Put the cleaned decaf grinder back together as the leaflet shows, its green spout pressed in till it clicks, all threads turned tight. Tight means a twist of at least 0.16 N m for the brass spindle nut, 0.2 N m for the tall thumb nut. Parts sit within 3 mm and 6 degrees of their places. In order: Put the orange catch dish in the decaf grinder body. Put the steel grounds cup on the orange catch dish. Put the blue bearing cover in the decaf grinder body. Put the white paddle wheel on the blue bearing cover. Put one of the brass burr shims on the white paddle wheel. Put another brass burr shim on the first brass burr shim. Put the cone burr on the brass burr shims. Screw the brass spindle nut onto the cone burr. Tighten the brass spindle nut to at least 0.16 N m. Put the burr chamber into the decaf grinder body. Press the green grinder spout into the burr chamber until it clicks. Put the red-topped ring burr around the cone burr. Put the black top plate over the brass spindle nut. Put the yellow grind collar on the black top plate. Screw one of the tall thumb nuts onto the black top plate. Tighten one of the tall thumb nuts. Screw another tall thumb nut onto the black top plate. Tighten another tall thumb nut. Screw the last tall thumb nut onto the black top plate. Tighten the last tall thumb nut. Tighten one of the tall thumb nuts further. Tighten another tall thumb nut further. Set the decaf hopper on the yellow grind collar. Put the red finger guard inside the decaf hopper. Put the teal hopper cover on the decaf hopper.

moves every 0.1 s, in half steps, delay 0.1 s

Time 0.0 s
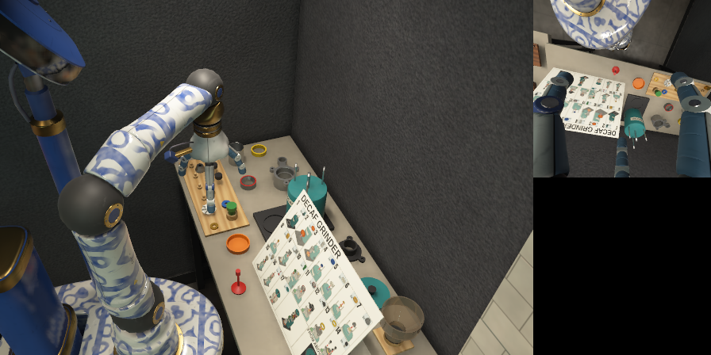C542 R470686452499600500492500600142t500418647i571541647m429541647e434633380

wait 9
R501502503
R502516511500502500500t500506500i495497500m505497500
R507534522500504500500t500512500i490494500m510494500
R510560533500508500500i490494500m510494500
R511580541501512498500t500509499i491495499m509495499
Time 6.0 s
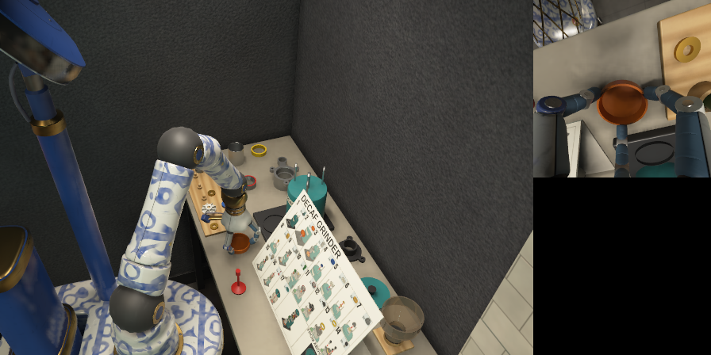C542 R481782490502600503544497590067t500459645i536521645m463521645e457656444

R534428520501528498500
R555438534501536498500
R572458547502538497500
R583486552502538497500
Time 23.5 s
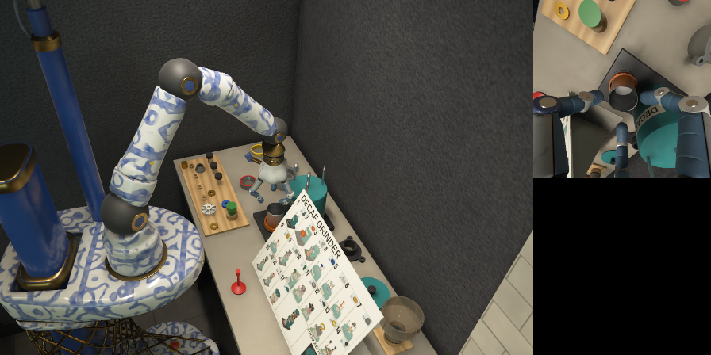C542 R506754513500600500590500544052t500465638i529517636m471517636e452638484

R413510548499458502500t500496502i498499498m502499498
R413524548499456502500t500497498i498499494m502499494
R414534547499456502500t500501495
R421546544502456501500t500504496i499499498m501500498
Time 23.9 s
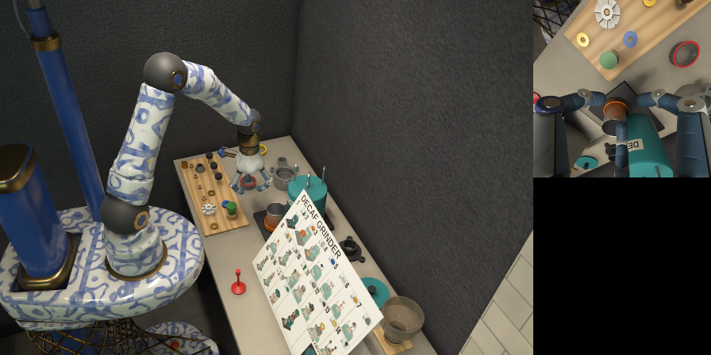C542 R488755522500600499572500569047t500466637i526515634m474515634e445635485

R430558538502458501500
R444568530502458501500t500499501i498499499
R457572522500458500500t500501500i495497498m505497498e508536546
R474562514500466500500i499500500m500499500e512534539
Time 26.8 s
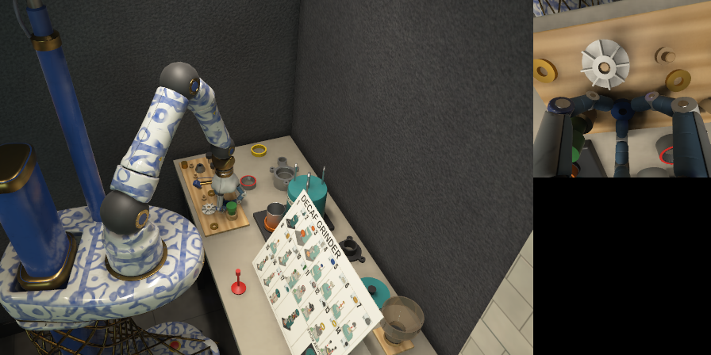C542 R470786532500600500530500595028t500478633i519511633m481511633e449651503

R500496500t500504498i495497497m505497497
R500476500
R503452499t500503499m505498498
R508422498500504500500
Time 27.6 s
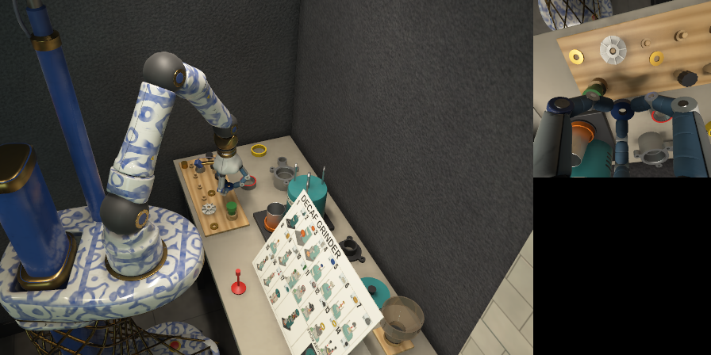C542 R473762532500600500536500593026t500479632i519511632m482510632e444638492

R558402488498514499500
R568410485498514499500
R578418484499514502500
R587428481499514502500
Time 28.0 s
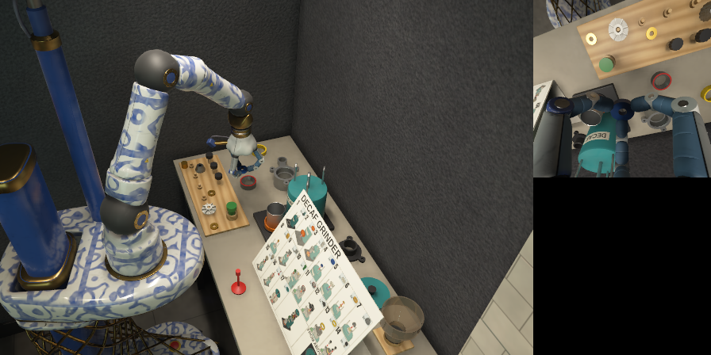C542 R486742529500600500545500589026t500479632i519510632m482510632e442632481

R595436479498514499500
R598448478498514499500
R604458477500514500500e538520511
R608472478500514500500
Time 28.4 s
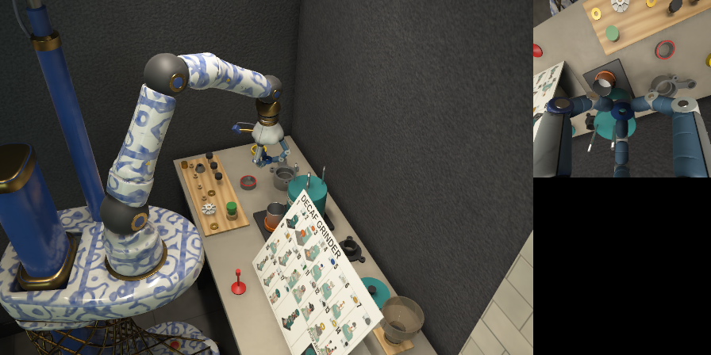C542 R506730525499600500554501584026t500479632i519510632m482510632e448633479

R608484478499512497500
R605502476499512497500
R596518477500510500500
R566534486500506500500
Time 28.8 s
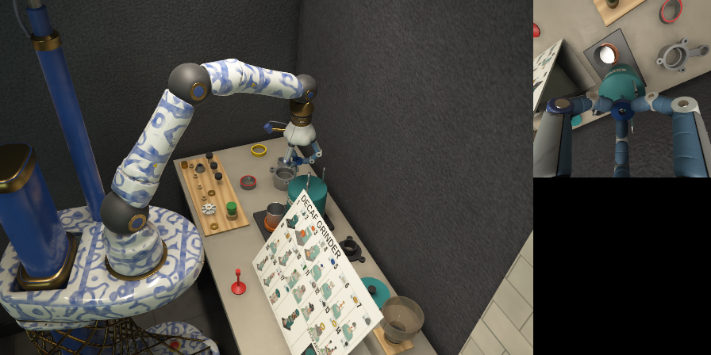C542 R528727520499600499561501579026t500479632i519511632m482510632e459640482

R533540493
R509526497
hold
R500502500
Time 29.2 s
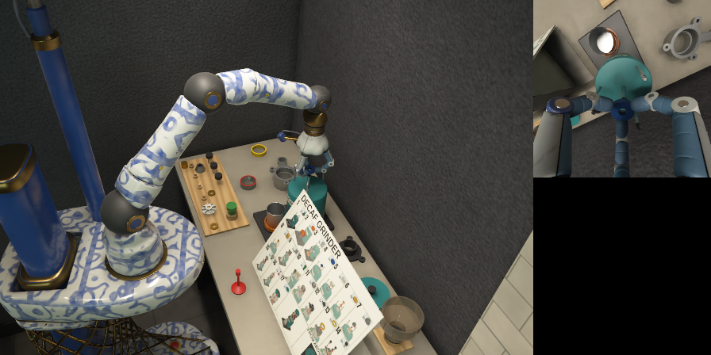C542 R535734519499600500563501578026t500479632i519511632m482510632e467647484

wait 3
R497502501
R497506501
R499510502
R499514502
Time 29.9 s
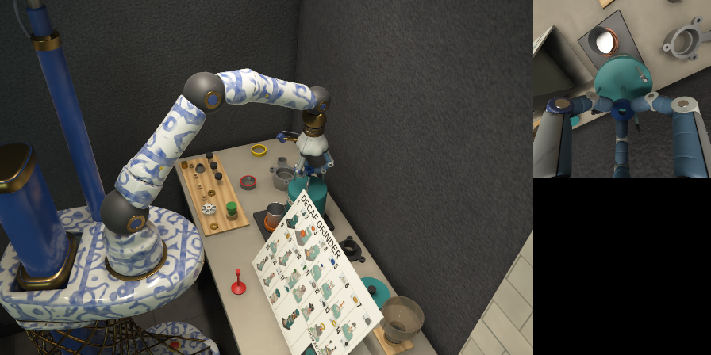C542 R535734519500600500563501578026t500479632i519511632m482510632e467646484

R500514500
R500516500
R500526500
R500536500
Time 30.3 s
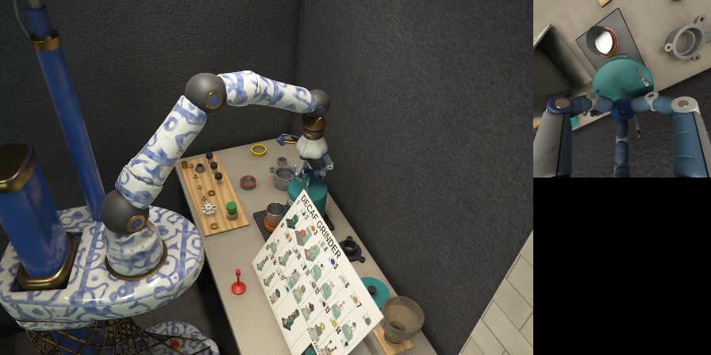C542 R535738519499600500563501578026t500479632i519511632m482510632e467647485

R500540500
R498540499
R498534499
R500524500
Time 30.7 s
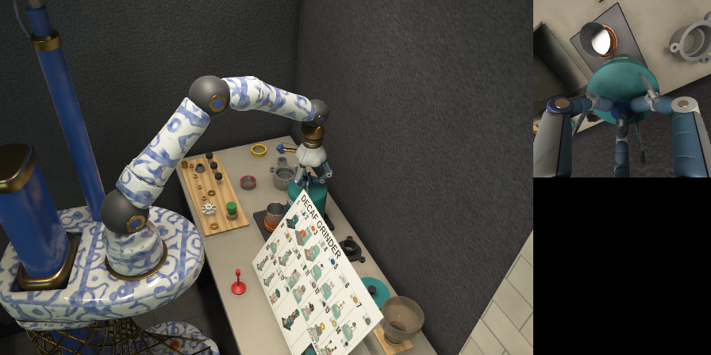C542 R535746519499600499563501578026t500479632i519511632m482510632e469650486

R500516500
R500512500
R498510499
R498508499
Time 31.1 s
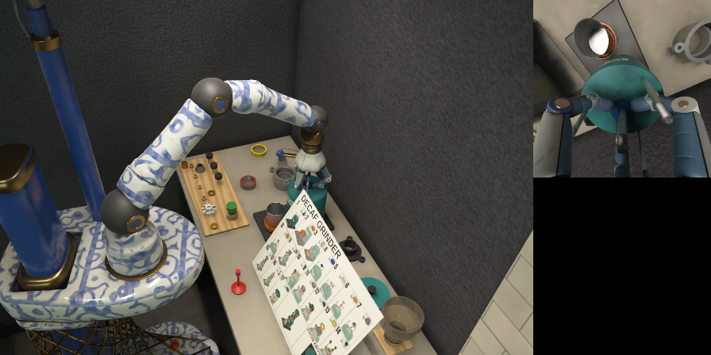C542 R535750519499600500563501578026t500479632i519511632m482510632e470652487

hold
Rt500501500i497497499
Rm504498498
hold
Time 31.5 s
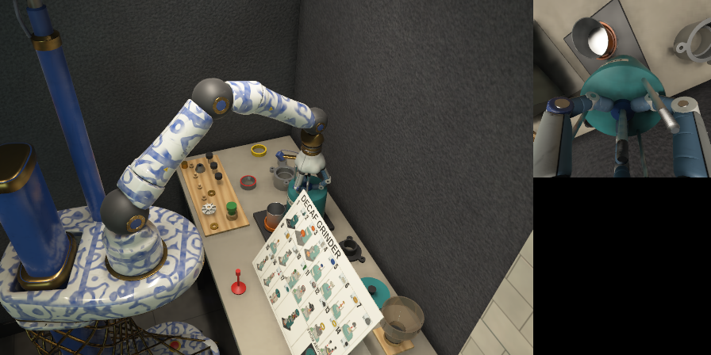C542 R535751519499600500563501578026t500479632i519511632m482510632e471652487

Ri498498499m503499499
R500498500t500501500i499500500m501499500
Rt500499500i500501500m499500500
R498496499i501501500m499501500
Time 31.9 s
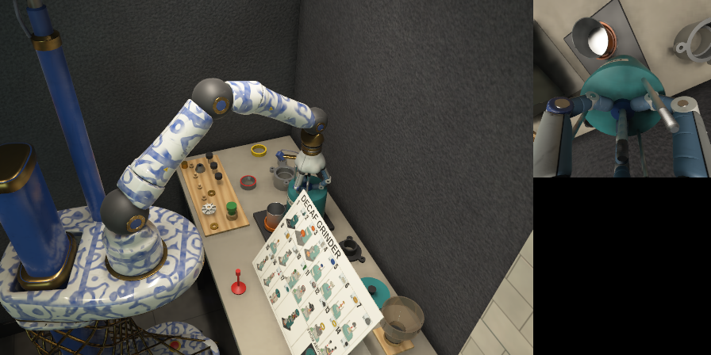C542 R535751519499600500563501578027t500478633i519510633m482510633e471652487

R498494499t500498499i502501499m498501499
R500492500t500497499i503501499m498501499
R500490500t500494500i505503500m495503500
R500478500
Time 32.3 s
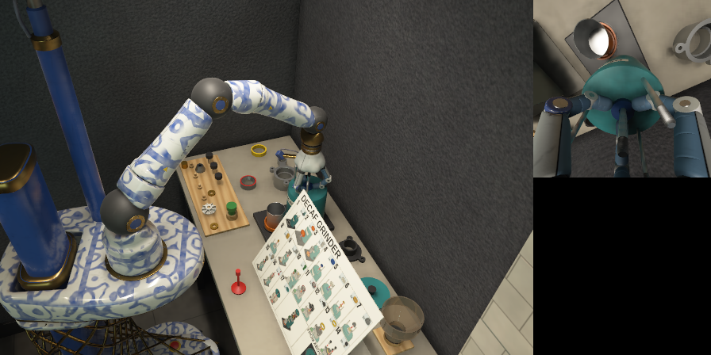C542 R535750519500600500563501578031t500476632i521512632m480511632e470651486

R500464500
R500444500
R500430500
R500430500
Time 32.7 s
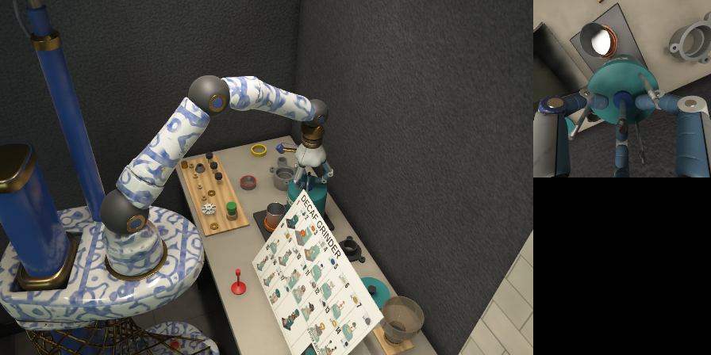C542 R535743519500600500563500578041t500471633i525514632m475514633e469649485

R498442499
R500466500
R500486500
hold
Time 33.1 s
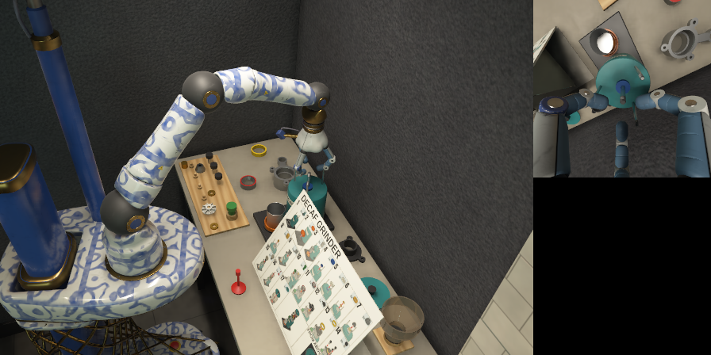C542 R535731519500600500563500578041t500471633i525514633m475514633e466645483

hold
R491480499500504500500t500496501i504503502m496503502
R477462502500508500500t500493505i506504505m494504505e472480498
R447468504500512500500
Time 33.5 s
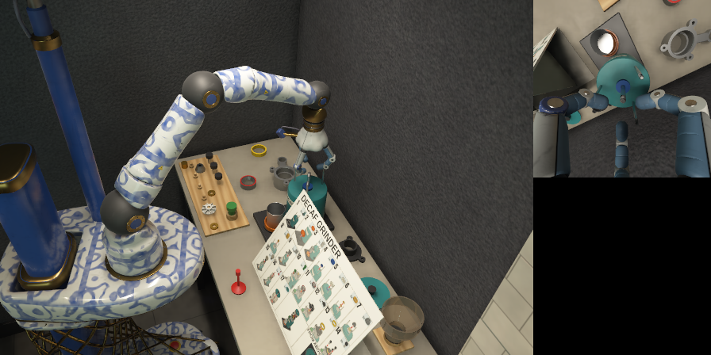C542 R534729519500600500564501577042t500470633i525514633m475514633e465645483

R419490507500516500500t500496503
R404512508500520500500
R399528508500522500500m499500500
R402540507500522500500
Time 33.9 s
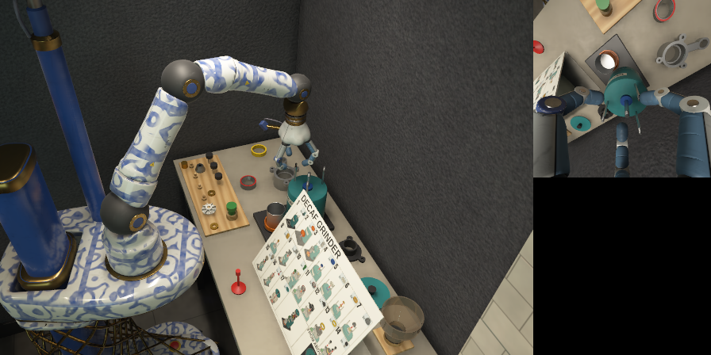C542 R519727520500600500572500569055t500464637i531518637m469518638e454636481

R405548507500522500500
R405552507502522501500
R406554508501522503500
R409558507499524502500
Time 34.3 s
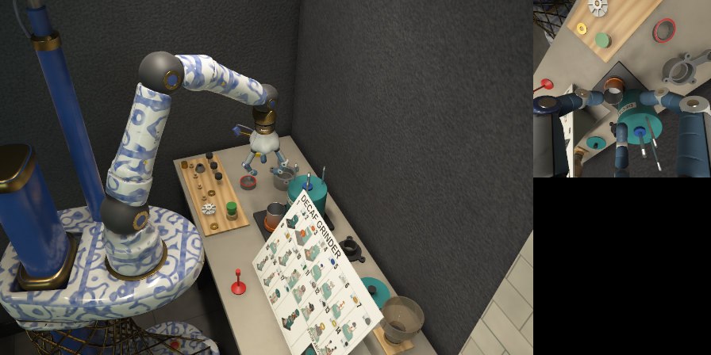C542 R499736522501600500582499557055t500464637i531518637m469518637e444631479

R411560508500524500500
R412562507502522501500
R415564506502522501500
R417568505500522500500
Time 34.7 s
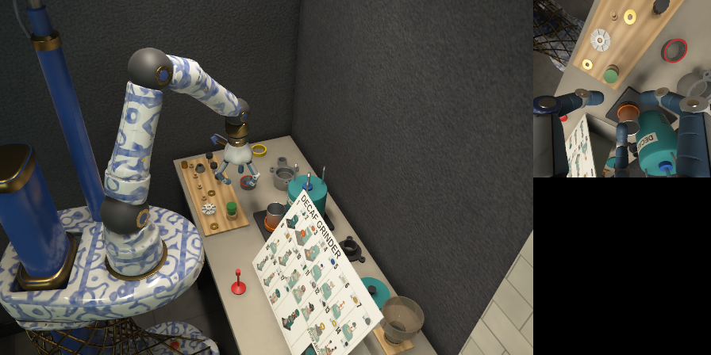C542 R479749523500600500591500542055t500464637i531518637m469518637e438631481

R419570507500522500500e477518542
R426572507502520501500e481524547
R436572506502518501500
R456562502502514501500
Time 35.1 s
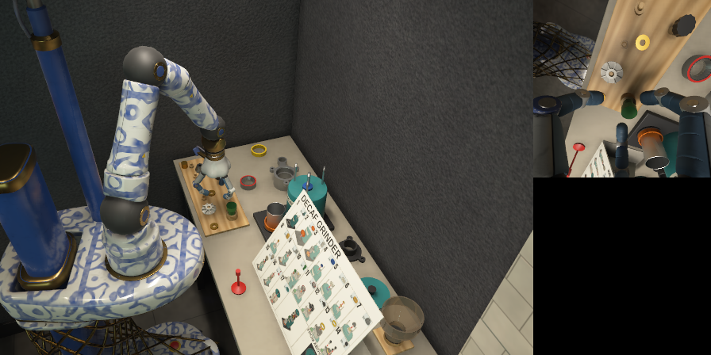C542 R462764524500600500596500527056t500464637i531518637m469518637e433634490

R473548501502510501500
R488526500
hold
hold
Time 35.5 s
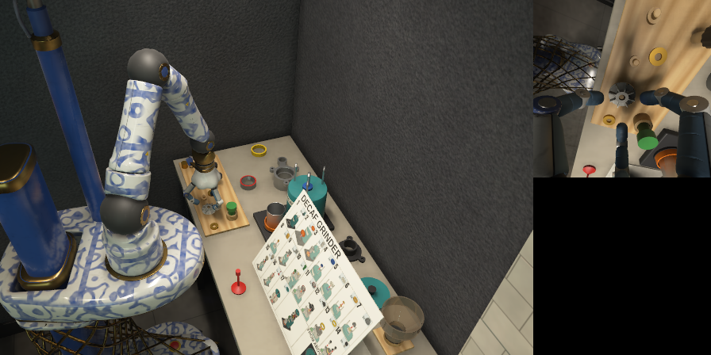C542 R456775525500600500598500519056t500464637i531518637m469518637e434639497

hold
R500512500
R500524500
R500532500
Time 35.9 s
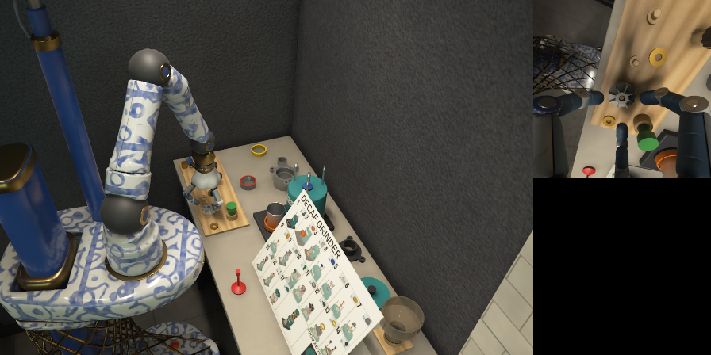C542 R456775525500600500598500519056t500464637i531518637m469518637e434640497

R500534500
R498536499
R498532499
R500518500500500500500
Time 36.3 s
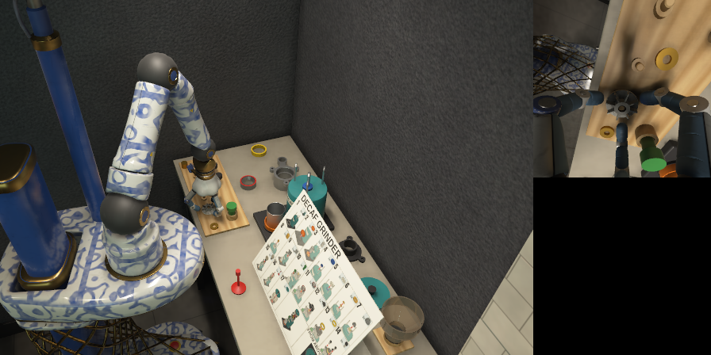C542 R456783525500600500598500519056t500464637i531518637m469518637e438645502

hold
hold
Rt500505496i496498495m504498495
hold
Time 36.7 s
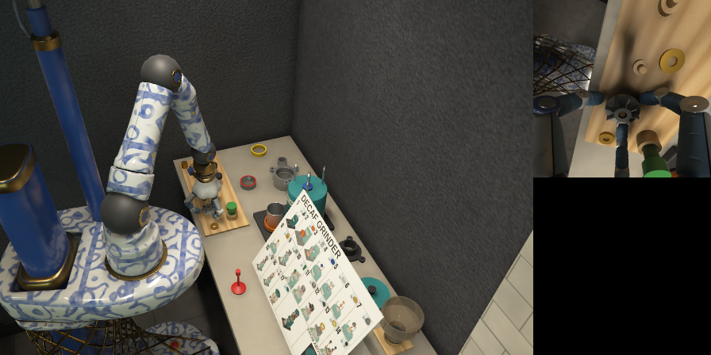C542 R456785525500600500598500519055t500464637i531518637m469518637e439646503

Ri496498496m504498496
Ri497498499m504498499
Ri496497500m505498500
Rt500501500i496497500m504498500
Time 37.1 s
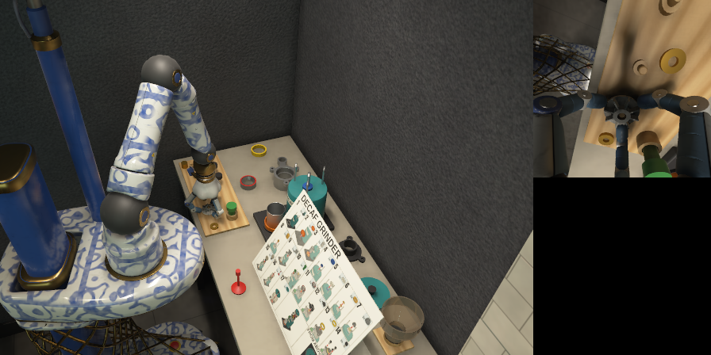C542 R456785525500600500598500519045t500469633i526515633m474515633e439646503

Rt500502500i500500499m501500500
Rt500500501i497499499m502499499
Rt500503499i493496496m507496496
Rt500506498i488494495m511493494
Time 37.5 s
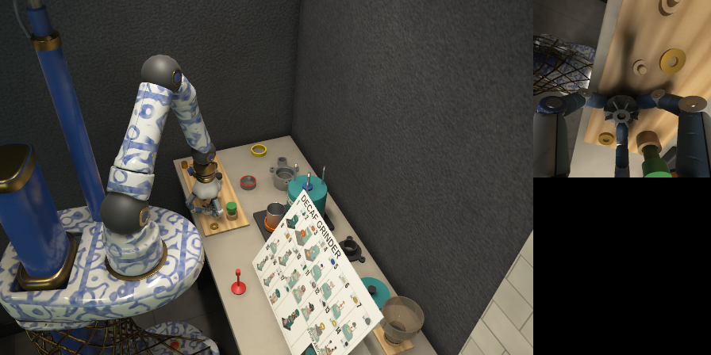C542 R456785525500600500598500519043t500469634i525514633m475514633e439646503

R500488500t500508497i488493494m512493494
R501468498i489495494
R509442497m510495495
R524420497i490496495
